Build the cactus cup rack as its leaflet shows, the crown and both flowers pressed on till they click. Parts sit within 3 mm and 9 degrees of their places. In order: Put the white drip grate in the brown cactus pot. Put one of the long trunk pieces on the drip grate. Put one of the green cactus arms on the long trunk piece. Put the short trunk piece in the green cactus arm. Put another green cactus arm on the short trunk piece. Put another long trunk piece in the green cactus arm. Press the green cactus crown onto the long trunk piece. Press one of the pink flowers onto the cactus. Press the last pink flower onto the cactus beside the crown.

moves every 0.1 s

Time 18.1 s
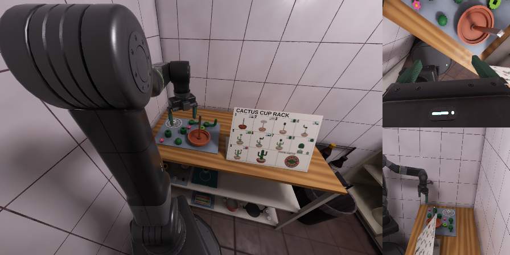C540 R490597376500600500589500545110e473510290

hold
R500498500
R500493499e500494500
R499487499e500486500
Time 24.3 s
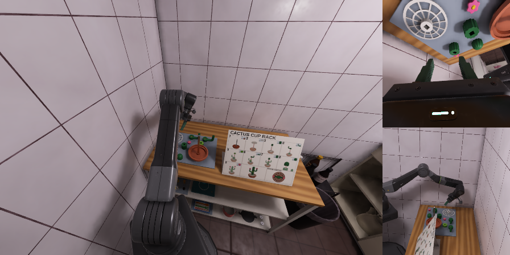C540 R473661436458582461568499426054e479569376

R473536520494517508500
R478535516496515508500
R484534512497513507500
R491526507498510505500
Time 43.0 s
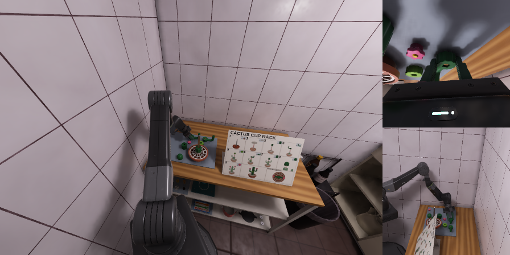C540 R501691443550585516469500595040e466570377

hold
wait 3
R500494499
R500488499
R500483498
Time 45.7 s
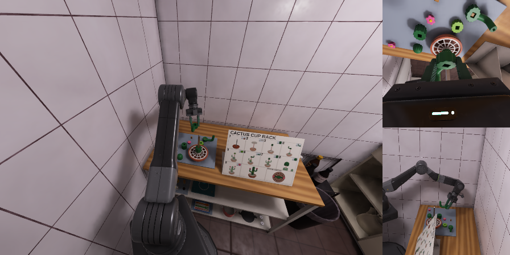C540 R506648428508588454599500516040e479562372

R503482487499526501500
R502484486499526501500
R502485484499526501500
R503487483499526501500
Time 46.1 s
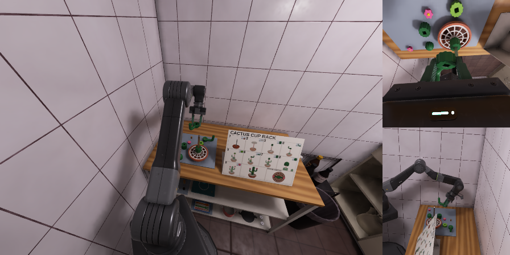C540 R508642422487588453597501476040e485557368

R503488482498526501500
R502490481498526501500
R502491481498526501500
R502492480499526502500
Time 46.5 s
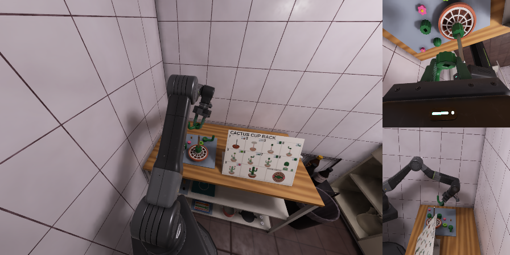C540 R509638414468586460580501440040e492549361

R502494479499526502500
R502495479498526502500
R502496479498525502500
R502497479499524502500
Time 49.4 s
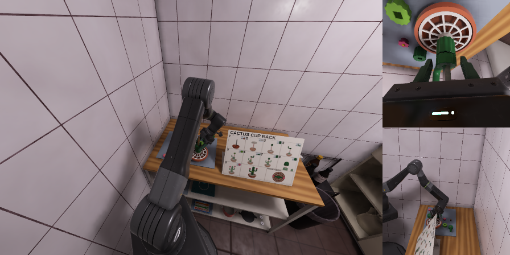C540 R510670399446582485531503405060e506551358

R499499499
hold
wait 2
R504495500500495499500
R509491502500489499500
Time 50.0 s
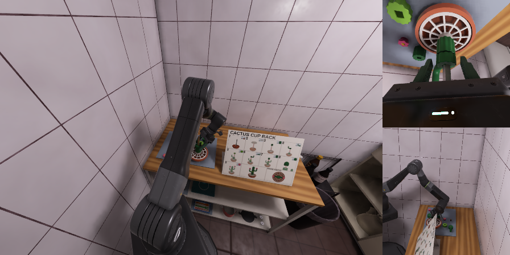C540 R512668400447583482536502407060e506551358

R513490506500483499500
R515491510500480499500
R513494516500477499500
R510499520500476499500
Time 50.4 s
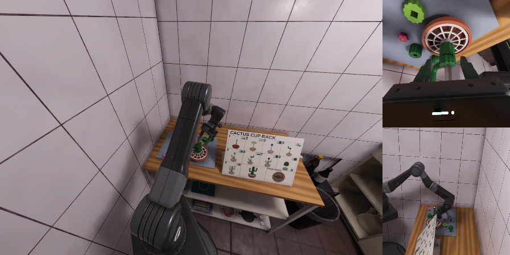C540 R518665406457583466563502423060e504556363

R506504522501476498500
R502507522501476498500
R499510520500476499500
R497513519500476499500
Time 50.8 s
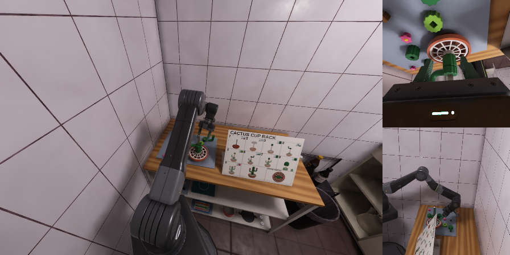C540 R519669415473584453587501451060e499568372

R497516518501476499500
R498517516501476499500
R499518512500478499500
R499517509500481500500
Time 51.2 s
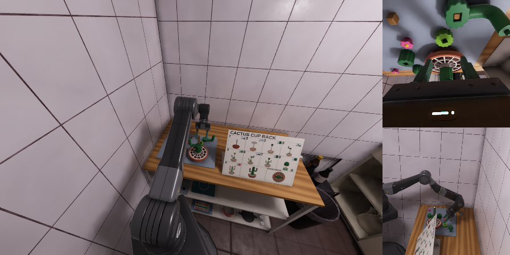C540 R518678422491584447599500484060e493579379

R500514505501485500500
R500510502501490499500
hold
R500501499500499500500
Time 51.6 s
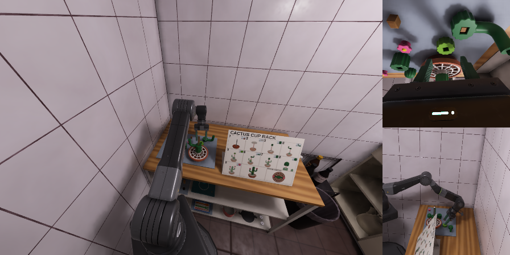C540 R518681424498585447600499496060e490583381

hold
hold
R499510498
R500521498
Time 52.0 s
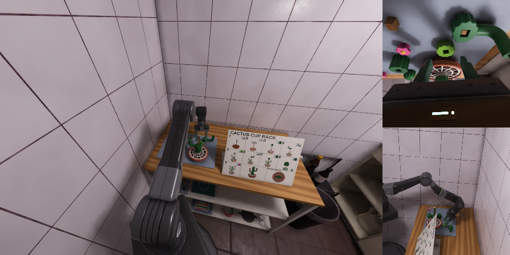C540 R518685423498585447600500496060e490585381

R500521498
R500514499501500500500
R500508499
R500503499500500500460
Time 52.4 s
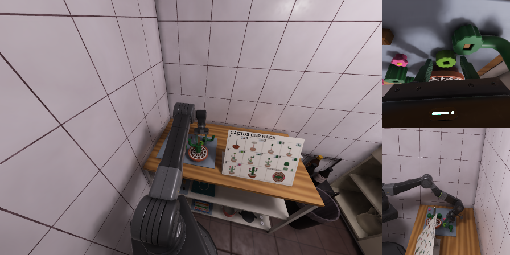C540 R518691423498585447600500496060e491589382

R499501499500500500460
R499501499501500500460
R500500499501500500460
R500499499500500500460
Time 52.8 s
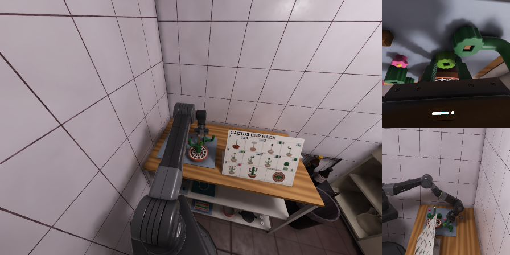C540 R518691423498585448600500496040e491589383

hold
hold
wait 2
R499488500500495500500
R499476501500489500500
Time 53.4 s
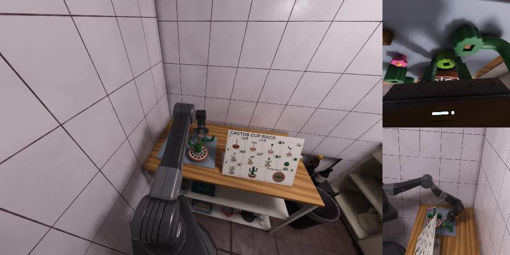C540 R518690423500585447600500500040e490589382

R497464503500483500500
R495457504500479500500
R493452504500476500500
R493450502500475500500
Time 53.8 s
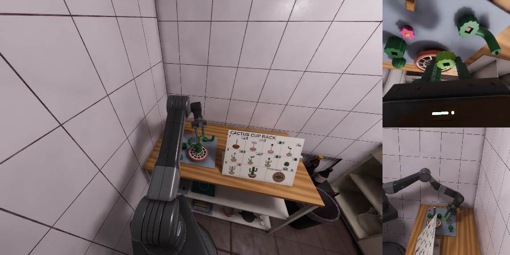C540 R516672426515585450595500530040e483575379

R494450497500475499500
R496450492500474499500
R497452484500474500500
R498455477500475500500
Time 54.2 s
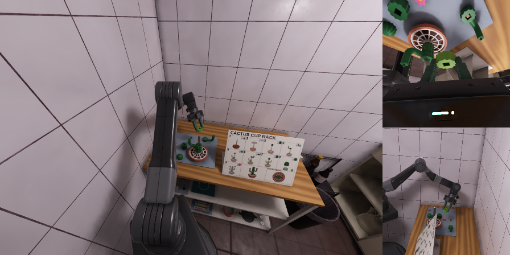C540 R515650422534585460576500565040e477555368

R498462468500475500500
R498469462499475500500
R498479460500477499500
R497489462500480500500
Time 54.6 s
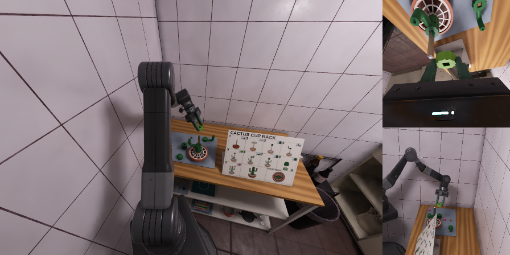C540 R514637408547585476547500588040e473534348

R496498471500486500500
R497503482500491500500
R499504491
R500501496500499500500
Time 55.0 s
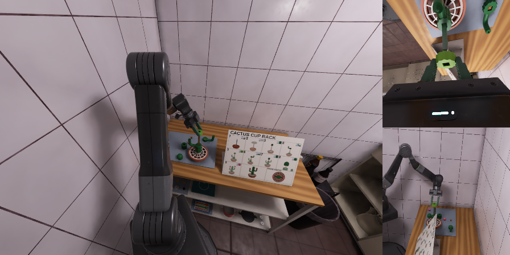C540 R513637399550585483532500595040e472528341

hold
R499499499
R499500499
R499503499
R499506500
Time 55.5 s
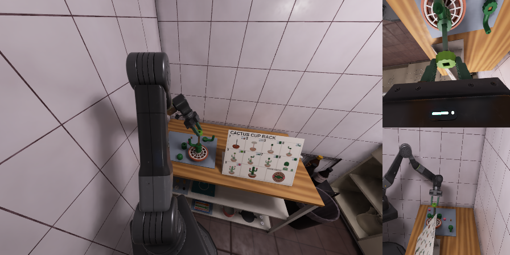C540 R513638399550585483532500595040e472528341

R499507500
R500506499
R500506498
R500507498
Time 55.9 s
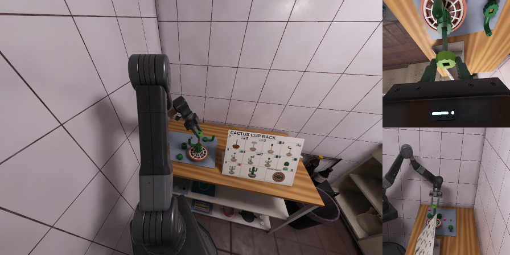C540 R513641399550585483532500595040e472530343

R499515499
R499523499
R499529499
R499533499
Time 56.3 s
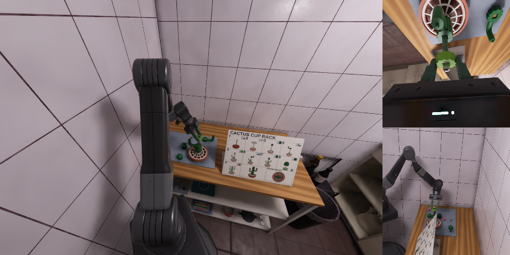C540 R513651399550585483533500595040e472534348

R499531499
R499526499
R499517499
R499509499500500500520
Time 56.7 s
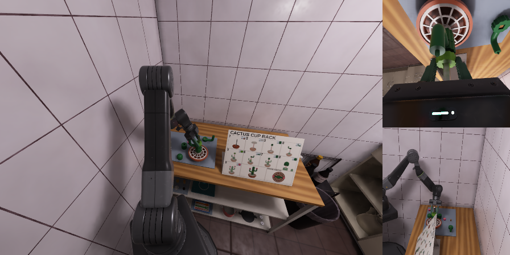C540 R513663399550585483532500595040e472540355

R499504499
hold
hold
hold
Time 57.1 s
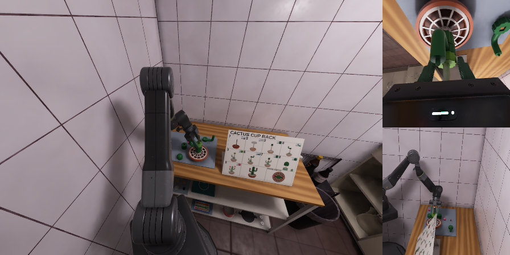C540 R513664399550585483533500595059e472541356

hold
hold
hold
R494490501
R488479503
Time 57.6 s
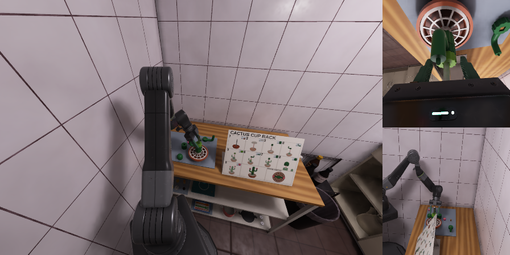C540 R512663399550585483533500595060e471540355

R484469508500501500500
R485466515
R494473529500501500500
R505485539500502500500
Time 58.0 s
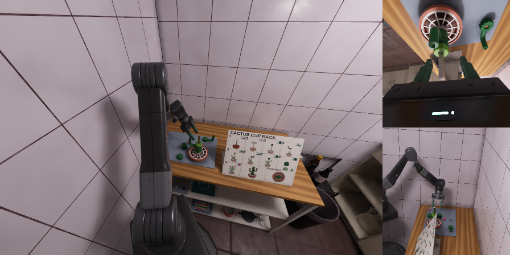C540 R507650408550585482534500594060e468537352

R516503541
R523517538500501500500
R527525533501501500500
R527530529501501500500
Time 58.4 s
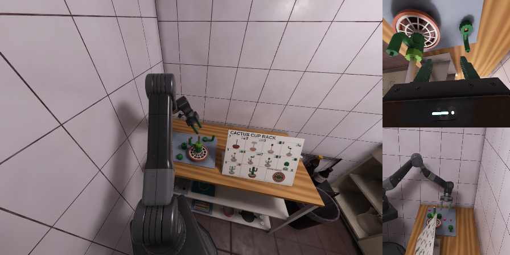C540 R516655425549585481536500593060e473550364

R526535525501501500500
R525538522
R521538516
R516535510
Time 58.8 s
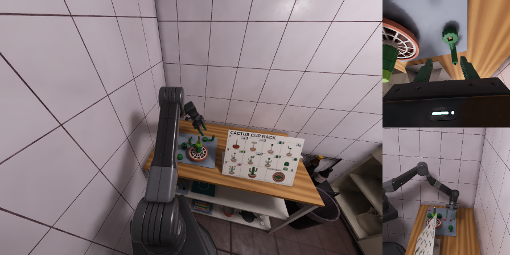C540 R526672435549585480537500593060e479567375

R509527505
R504519502
R501510500
hold
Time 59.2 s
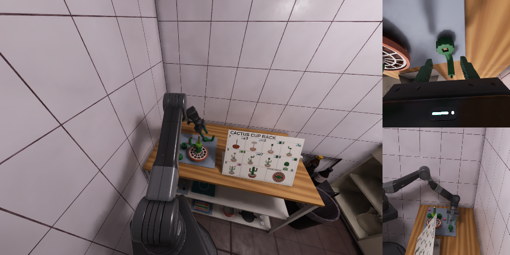C540 R529681437549585481537500593060e481574378

R500499499500501500500
hold
R500499498500500500500
hold
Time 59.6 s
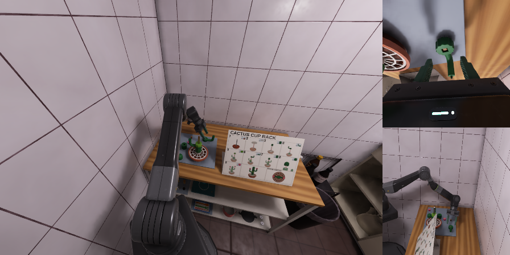C540 R529681436549585480538500593060e481574378

R500501499
R499511498
R499520497500500499500
R499520498
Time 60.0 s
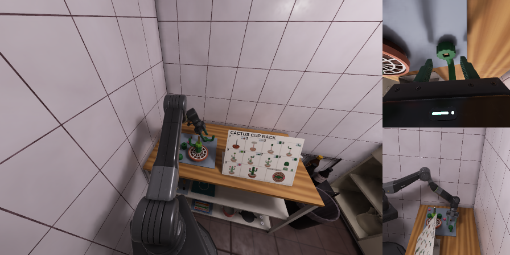C540 R529686436549585480538500593060e481578380

R499514499
R500507499
R500504499500500500460
R500502499500500500460
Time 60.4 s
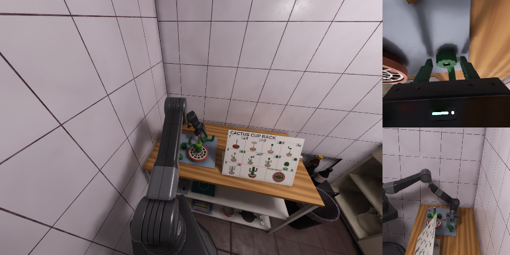C540 R529690436549585480538500593060e481581381

R499501499501500500460
R499500499501500500460
R499499499500500500490
R500499499500500500490
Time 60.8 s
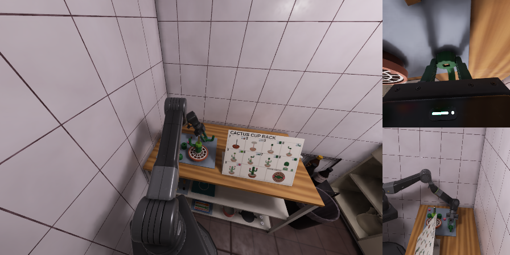C540 R529691436550585480538500593040e481581381

R500499499500500500490
hold
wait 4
R500495498500500501500
R499490498
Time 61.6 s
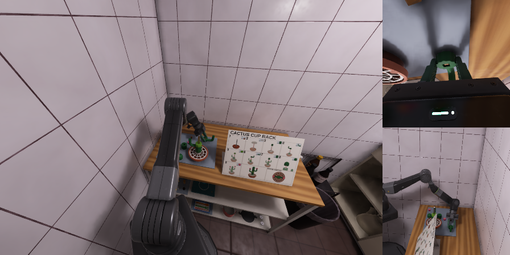C540 R529691436549585480538500593040e481581381

R499484499
R499480498
R499476496
R498474493
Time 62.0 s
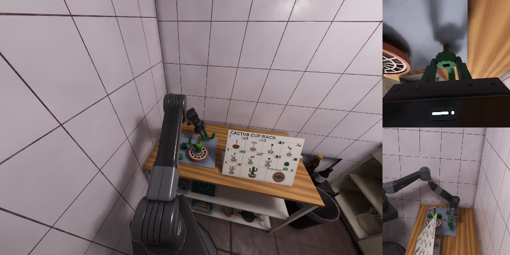C540 R529683435549585480538500593040e481575378

R496469488
R494463484500500499500
R492458481
R491456480500500498500
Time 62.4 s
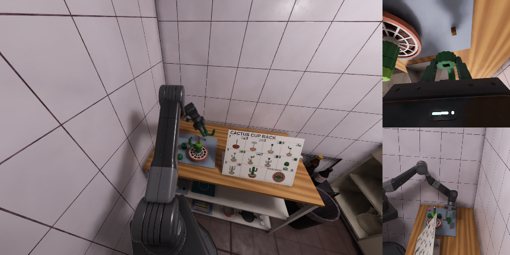C540 R526667429549585481537499593040e479560371

R491456480
R491457479499501499500
R490458478499501499500
R488459475499500498500
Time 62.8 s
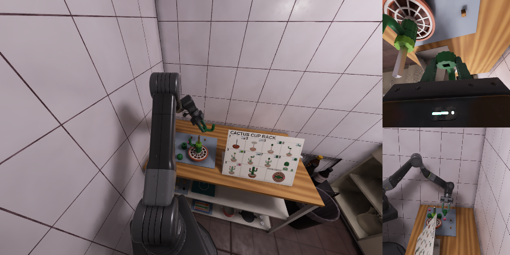C540 R522648421551584480538499593040e476545360

R486464470
R485471466500501498500
R486482464
R487492465
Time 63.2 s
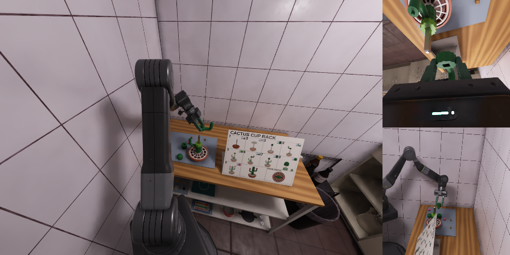C540 R516636407553582480538498592040e472533347

R490501473499500500500
R494505483
R497504492
hold
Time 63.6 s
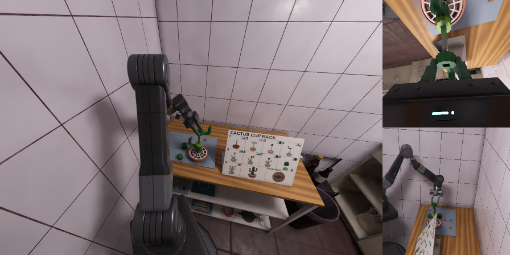C540 R514637399553582479538499593040e471529342

hold
R499503499500500499500
R499507499500499499500
R499508499
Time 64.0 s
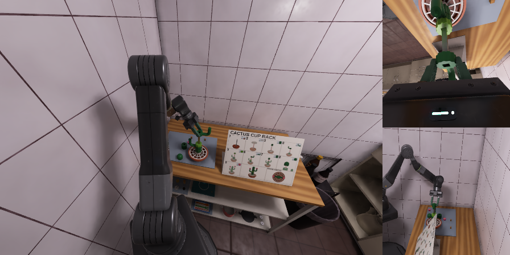C540 R513640399554582479537499593040e471530344

R499506499
R499505499501500499500
R500507499
R500517498
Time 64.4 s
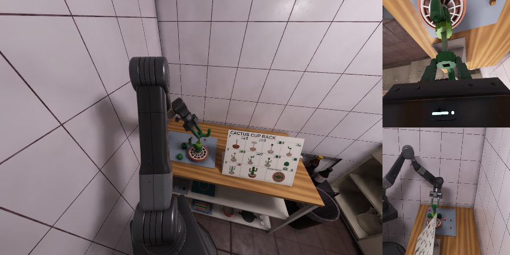C540 R513643399555581480537498593040e471532345

R500528498
R500532499
R500531499
R500521499
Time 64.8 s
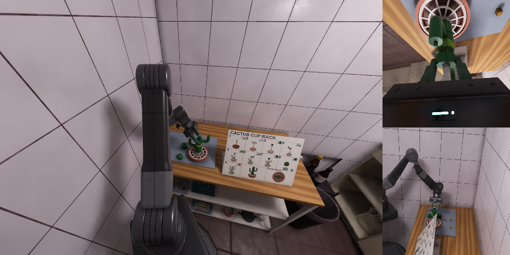C540 R513657399555581480537498593040e470538353

R500510498500500501520
R499503498
R499501499
hold
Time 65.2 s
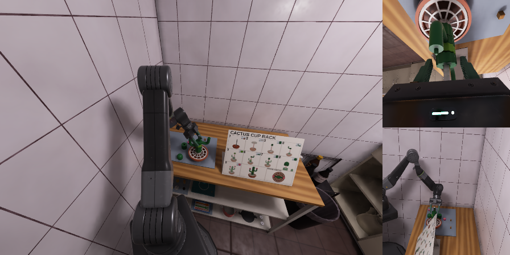C540 R513659399554582480537498593060e471540355

hold
hold
R495490500
R489481503500502500500
R482474508501506500500
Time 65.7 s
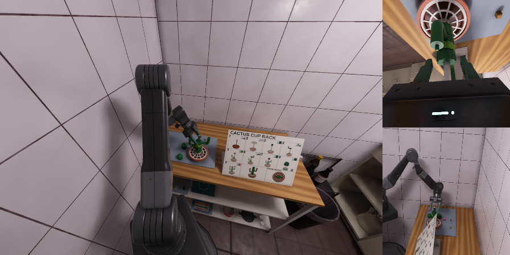C540 R512656399554582479538498593060e469538353

R476473512501510501497
R469483518500513502500
R465497522500515502500
R466515522500515501500
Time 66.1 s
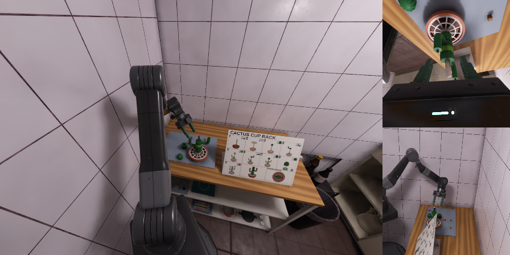C540 R498648408547583470555499584060e464541355

R471529518501515502500
R479538513501515502500
R485541509501515502500
R490541506501512501500
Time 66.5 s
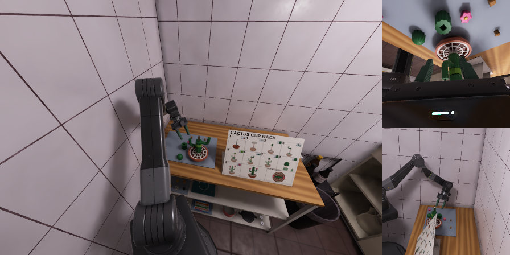C540 R488664414537584461573500569057e461555367

R494537503501509501500
R497528501501505501500
R500518500501502501500
R500508498501501500500
